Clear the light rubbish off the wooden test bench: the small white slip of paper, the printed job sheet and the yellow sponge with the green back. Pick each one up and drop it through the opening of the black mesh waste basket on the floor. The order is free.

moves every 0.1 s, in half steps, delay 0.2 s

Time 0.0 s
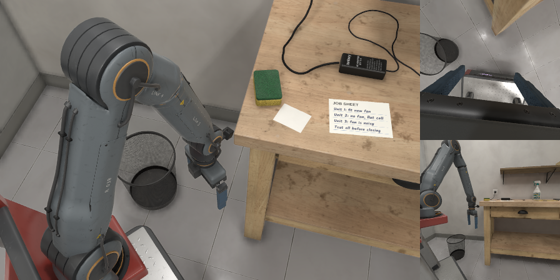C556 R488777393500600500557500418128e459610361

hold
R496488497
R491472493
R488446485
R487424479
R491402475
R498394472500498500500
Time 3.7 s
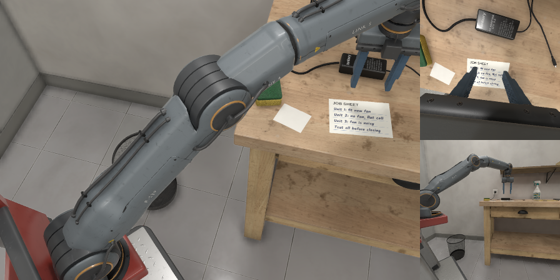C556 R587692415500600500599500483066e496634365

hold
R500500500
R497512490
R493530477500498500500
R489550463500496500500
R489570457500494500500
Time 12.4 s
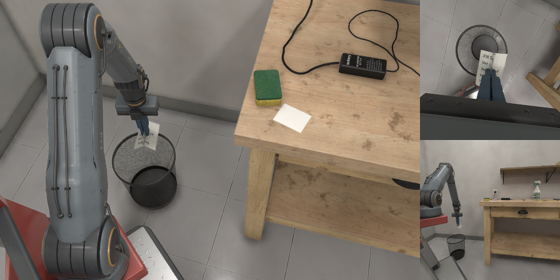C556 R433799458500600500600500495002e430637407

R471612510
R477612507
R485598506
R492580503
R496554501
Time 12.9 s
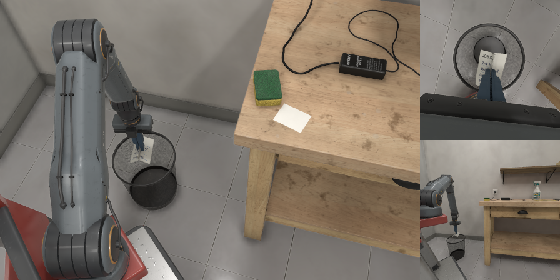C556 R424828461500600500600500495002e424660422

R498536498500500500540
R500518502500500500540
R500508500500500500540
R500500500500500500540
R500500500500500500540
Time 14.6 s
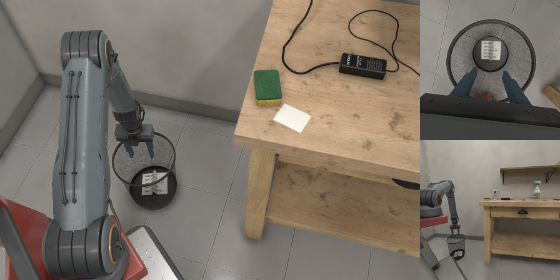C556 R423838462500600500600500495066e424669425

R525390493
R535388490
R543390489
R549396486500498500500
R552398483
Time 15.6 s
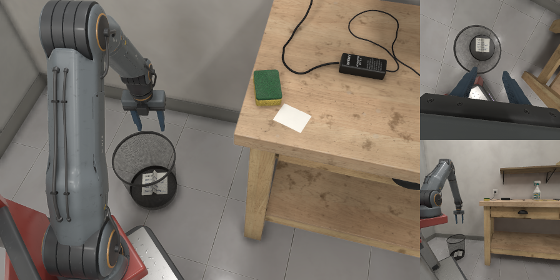C556 R442785456500600501600500497066e435627398

R558400483
R555398485500498500500
R553398485500498498520
R552396483498496498500
R550396484
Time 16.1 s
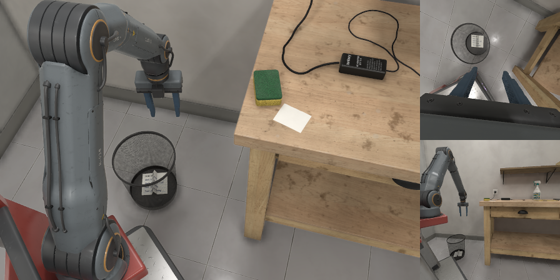C556 R457759451500600500600500498066e440614379

R551394486500498500500
R553396485500498500500
R555398485
R556400483498498500500
R560404482
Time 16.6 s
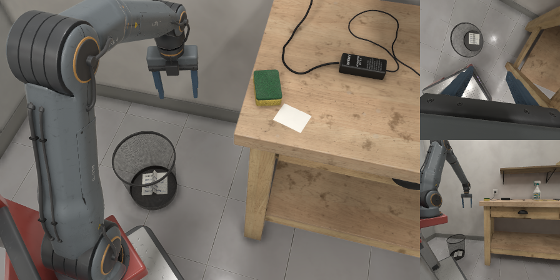C556 R471732447500600501600500501086e440606363

R566406480
R572412477500498498500
R578416476
R586426475498498500500
R591432472498498500500
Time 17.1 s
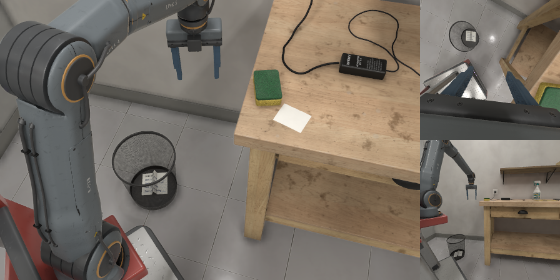C556 R487707441500600501600500502086e441603353

R597444470
R603454469
R609474468
R605490467
R585518473
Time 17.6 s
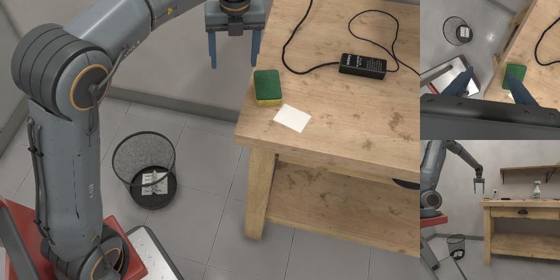C556 R511690434499600500600501503086e448604352

R560536482
R533542490
R511532495
R502518500
hold
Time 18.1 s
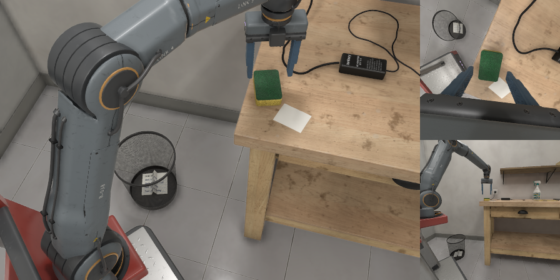C556 R530694428499600500600501503086e457607356

hold
hold
R498514500
R498530500
R496542501
R494544503
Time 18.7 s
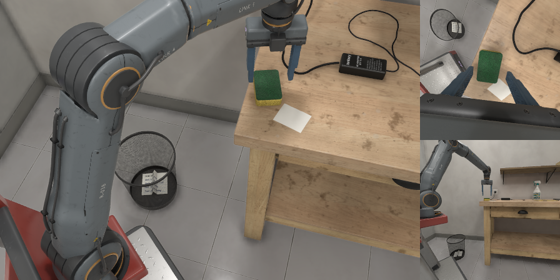C556 R530698428500600500600500503086e457608356

R494538503
R498526502500500500460
R500514500
hold
hold
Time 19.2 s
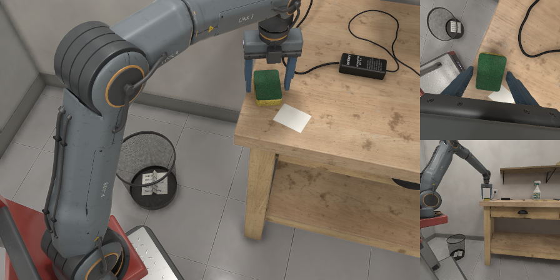C556 R529707428500600500600500503086e458608357

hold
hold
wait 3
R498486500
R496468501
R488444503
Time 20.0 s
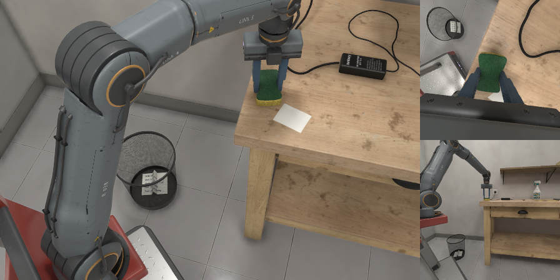C556 R529708428500600500600500503047e458608358

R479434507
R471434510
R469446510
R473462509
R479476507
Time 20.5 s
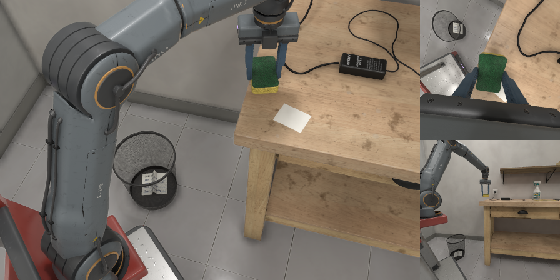C556 R525695430500600500600500503060e454607355

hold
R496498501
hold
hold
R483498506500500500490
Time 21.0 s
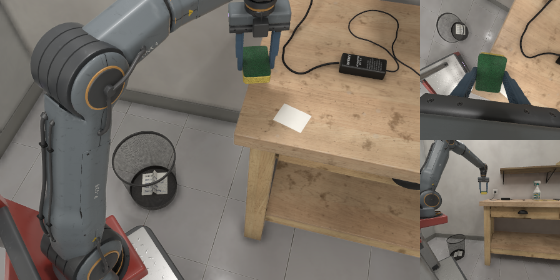C556 R521689431500600500600500503064e452606354

R461498513500500500495
R436506522
R421522526
R411540529
R411556527
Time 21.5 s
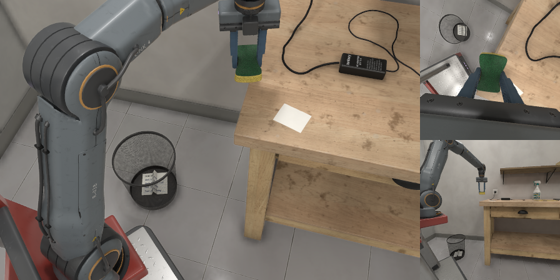C556 R514690433500600500600500503047e449605353

R413568527502502500500
R417576527
R424580524500504502500
R430586523500506502500
R432590521500506502500
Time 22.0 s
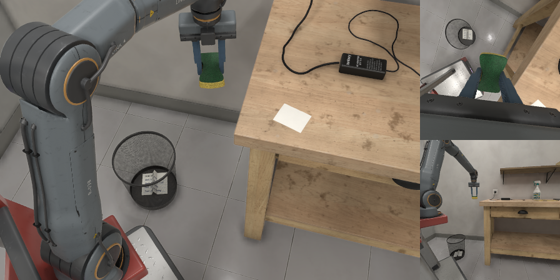C556 R491705441501600500600499502044e442604354

R436592520502506500500
R440594520502508500500
R442596519502508502500
R444598517500508502500
R445600515500510500500
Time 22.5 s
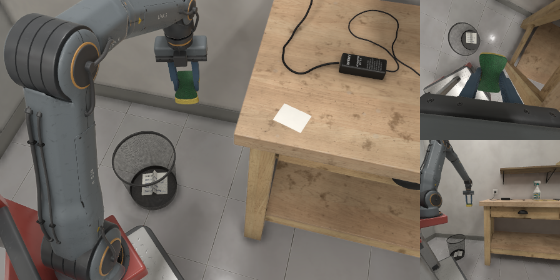C556 R474728446501600500600499496044e441606362

R448600517500510500500
R448600517502510502500
R446598517502510502500
R445598515502510500500
R444598517500508500500
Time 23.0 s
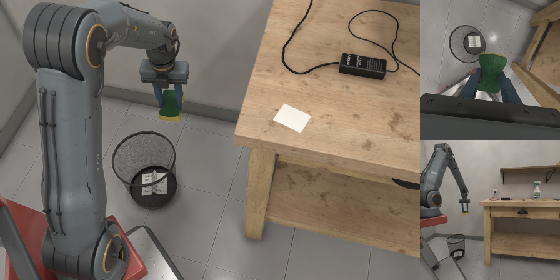C556 R460754451500600499599500488044e440613377

R442596519500508500500
R442596519502508500500
R440594518502508500500
R440596518502508502500
R442596519500508502500
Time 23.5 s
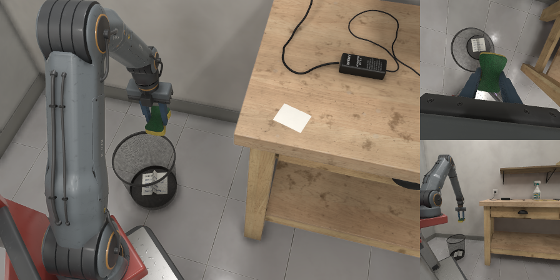C556 R446780456501600499598499480044e436625395

R446598517500506502500
R449600514502504500500
R457604511502504500500
R463606511
R471610510
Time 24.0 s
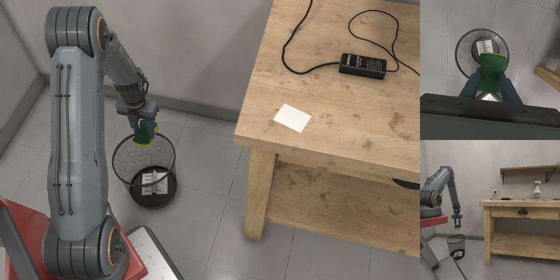C556 R431805461500600499597499474044e429642411

R477608507
R486596502
R494578501
R498554500
R500536500502500500540
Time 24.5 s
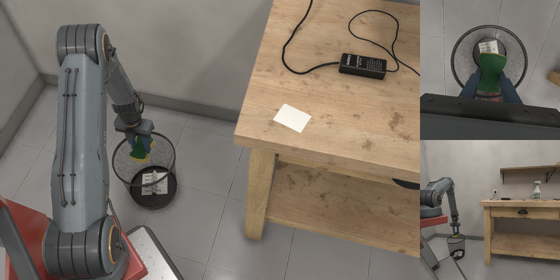C556 R424833463500600499596499473044e424665424

R500518500502500500540
R500508500500500500540
R500500502500500500540
R500500500500500500540
R500498500500500500533
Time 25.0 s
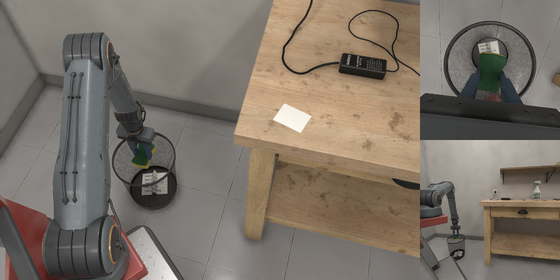C556 R424842463500600500596500473051e424673427

hold
hold
hold
hold
hold
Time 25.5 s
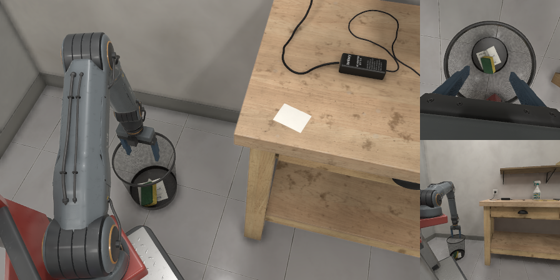C556 R424841463500600500596500473105e424673427

hold
R500482500
R502460500
R506430499
R509412495
R517396492
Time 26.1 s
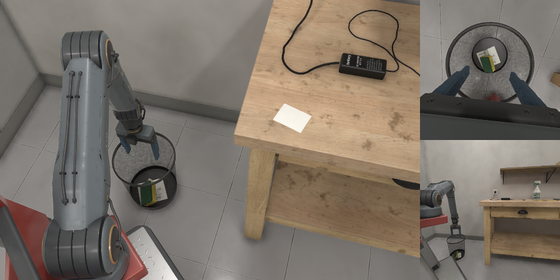C556 R424838463500600500596500473105e424669425

R527392489
R534392486
R540394483500502500500
R546396478
R550398478498504500500
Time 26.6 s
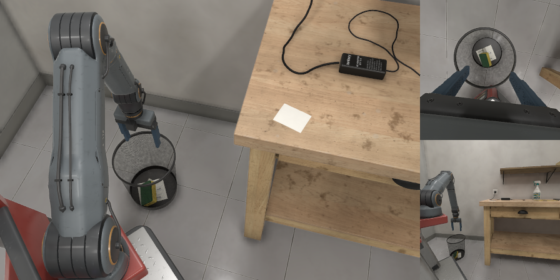C556 R429812461500600500596500473105e428647415

R554402477498504500500
R557404475498506500500
R559404472498506500500
R559404472498506500500
R557404473500506498500
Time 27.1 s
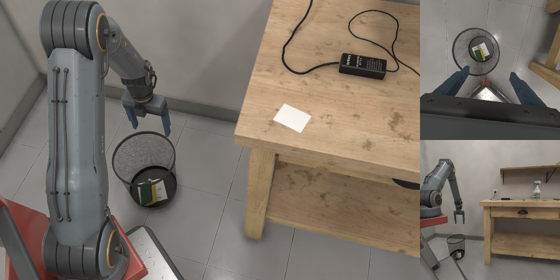C556 R442786454500600500595500470105e435627398

R557402473500506498500
R555402475498508500500
R553400475498508500500
R552400477498508498500
R551398475500508498460
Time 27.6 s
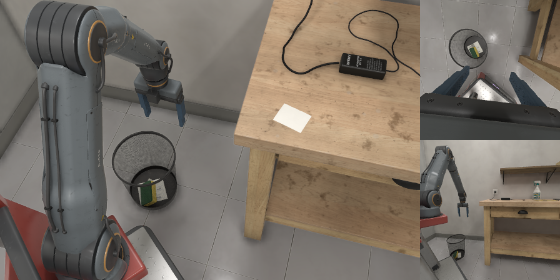C556 R457761447500600501593501464105e440613378

R550400478500508500460
R549398476498508500460
R550400478498508500460
R552400477498508498473
R553400475500508498500
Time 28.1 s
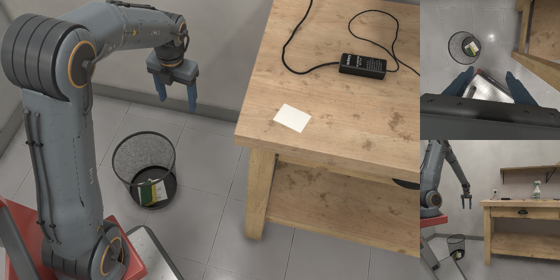C556 R470734441500600501591501458073e440605359

R557402473498508500500
R561406472498508500500
R565412472498508500500
R572418467500506498500
R580426464500506498500
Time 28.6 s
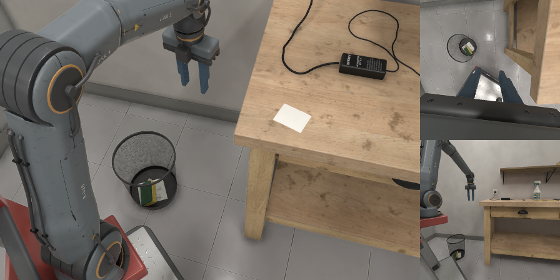C556 R484709434500600500587500451046e439602347

R590440460500506500500
R596454460498506500500
R601472457
R603486455498502498500
R605504454500502498500
